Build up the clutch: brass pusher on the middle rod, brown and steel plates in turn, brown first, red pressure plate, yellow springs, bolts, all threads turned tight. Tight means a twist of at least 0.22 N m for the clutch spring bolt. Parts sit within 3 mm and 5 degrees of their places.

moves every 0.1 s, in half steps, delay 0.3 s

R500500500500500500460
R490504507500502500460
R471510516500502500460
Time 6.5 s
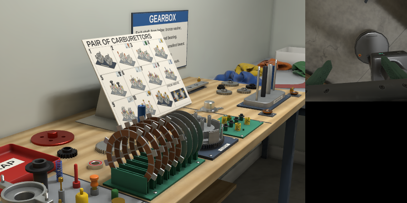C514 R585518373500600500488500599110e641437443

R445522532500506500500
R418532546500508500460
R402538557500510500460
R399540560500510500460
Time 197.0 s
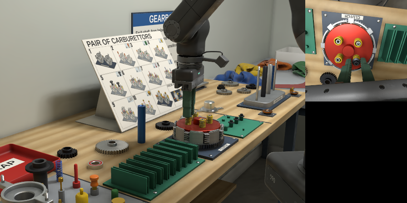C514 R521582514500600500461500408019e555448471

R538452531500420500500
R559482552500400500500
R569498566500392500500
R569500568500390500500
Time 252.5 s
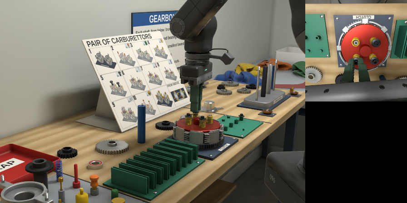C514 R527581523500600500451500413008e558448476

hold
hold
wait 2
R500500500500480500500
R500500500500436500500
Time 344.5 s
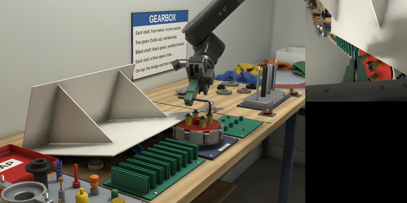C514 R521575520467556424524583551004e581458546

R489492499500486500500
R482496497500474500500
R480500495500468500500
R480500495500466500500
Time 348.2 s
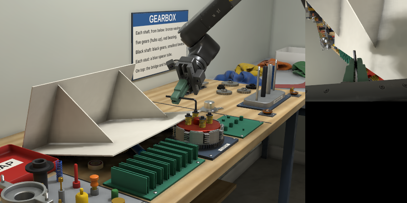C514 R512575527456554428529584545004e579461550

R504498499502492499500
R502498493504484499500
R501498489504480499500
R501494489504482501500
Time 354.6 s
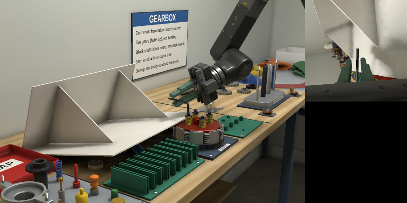C514 R511574525416533456528594518019e578462553

R506496500486494523500
R504498501490496515500
R504498499494498508481
R501502498499498502500
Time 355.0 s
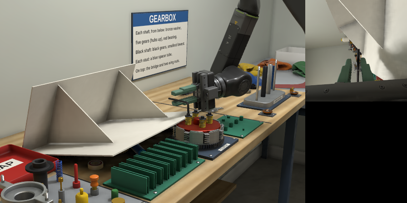C514 R512573526415508447506600505019e568475563

hold
R501502498
hold
hold
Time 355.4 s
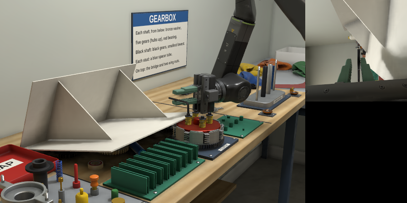C514 R512573526416500446500600500019e566479565

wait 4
R501498498
R501490498
R501470504501498502500
R502456516505494503500
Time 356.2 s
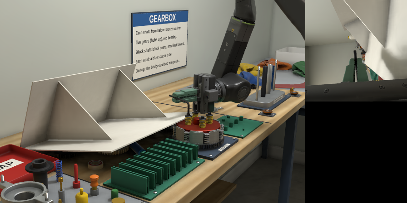C514 R512573526416500446500600501004e566479565

R507464554519484509500
R510486593531472514500
R510502616538466516500
R511508620540464518500
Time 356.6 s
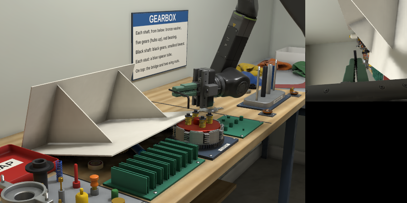C514 R512567528417500444499600502004e570473565

R512510621542464517500
R512510623542464515500
R512510623543464513500
R510512624545464512500
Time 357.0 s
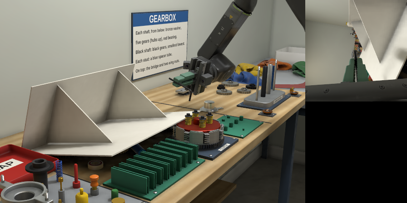C514 R514567551432508427483595526004e578472576

R510514624547466512500
R511514626549468511500
R510514628549468511500
R508514629550468509500
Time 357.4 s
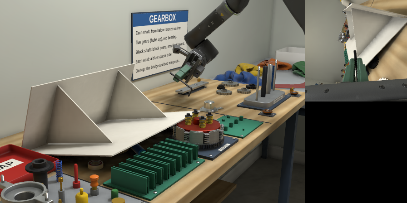C514 R517569575450524417466583545004e581477585

R508514629550470507500
R508514631551472504500
R509514633552472502500
R509514635554474499500
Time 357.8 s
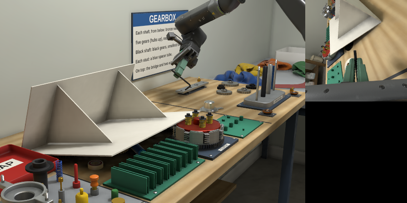C514 R519573607470554421445558561004e581484592

R507512635553474497500
R507512633553474497500
R505520627555476495500
R506532615555478495500
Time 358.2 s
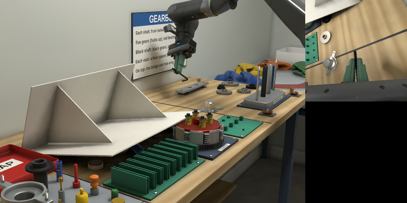C514 R521576637483580442432533565004e578493598

R502562580554480493500
R502588543549482490500
R498588513535488492500
R499572502518494497500
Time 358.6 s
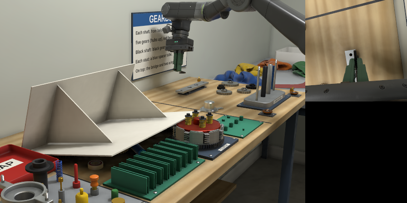C514 R523580665494597475421511560004e575504602

R499550496
R501530496
R499514496
R501506496500500500510
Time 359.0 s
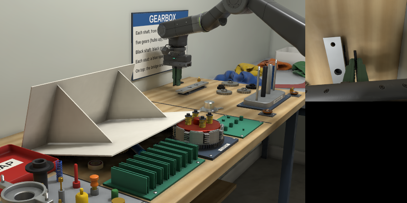C514 R523596671500600499416501555004e571506599

hold
R501498498
hold
hold
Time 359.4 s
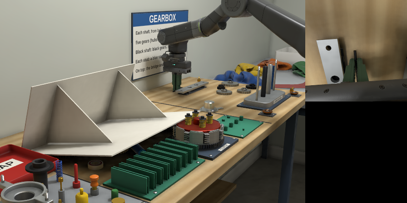C514 R523603671500600500416500554004e571508600

hold
hold
hold
R501498496
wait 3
R501480498
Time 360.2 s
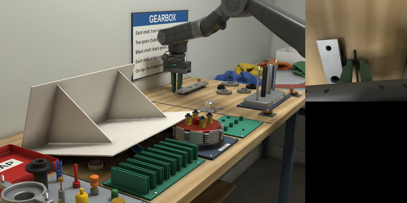C514 R523603671501600500416500554014e571508600

R501456498
R501424498504502499500
R501400498507504496529
R504388493512508490500
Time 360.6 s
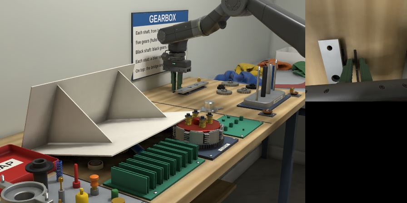C514 R523600671501600500416500554014e571507599

R503392482518512489500
R501418452520512490500
R498450421523510493500
R495476395524506497500
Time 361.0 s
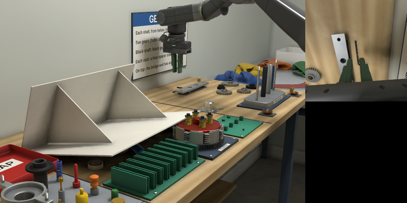C514 R523582671504600505418500557014e572497595

R493490381525506499500
R493496375525506499500
R495498374523506502500
R495496374524506504500
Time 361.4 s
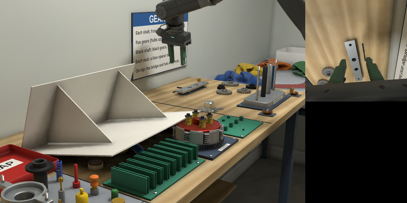C514 R522570652510597524423493563043e574478579

R493496375522506504500
R491498374519502507500
R491498374518498512500
R491496374515496516500
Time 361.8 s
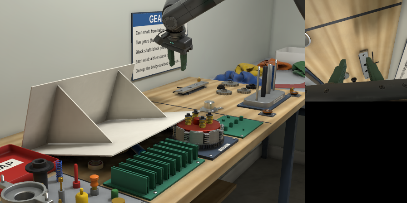C514 R521569625510591541426479564043e577465559

R489498374514494519500
R489498374514494519500
R488498372512494520500
R488496372510492520500
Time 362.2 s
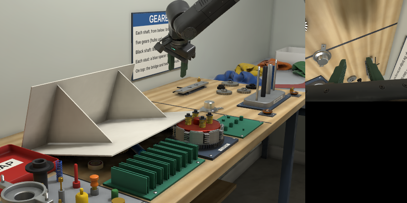C514 R518569598500585552427464559043e580458543

R489498374508492521500
R487498373506490521500
R487498373502488520500
R488498370495486520500
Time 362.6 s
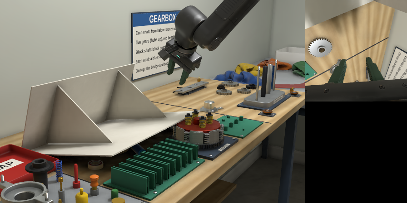C514 R516568570485579560431448550043e584454528

R488498370491484519500
R485498369491484519500
R485498369491484519500
R485498369489484520500
